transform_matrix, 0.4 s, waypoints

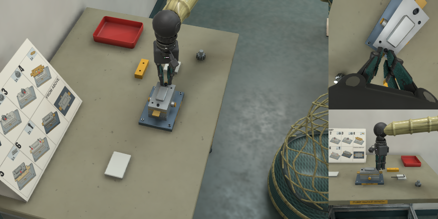R 839 9 98, 1 0 -100, 100 -1 1, 14. Camera 931 1039 1132, -6 -65 -76, -100 8 0
matrix: 0.012 1.000 0.008 0.839 1.000 -0.012 -0.004 0.009 -0.004 0.008 -1.000 0.098; gripper: 0.014

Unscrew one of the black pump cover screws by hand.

matrix: 0.748 0.663 0.002 0.824 0.663 -0.748 -0.007 0.017 -0.003 0.007 -1.000 0.099
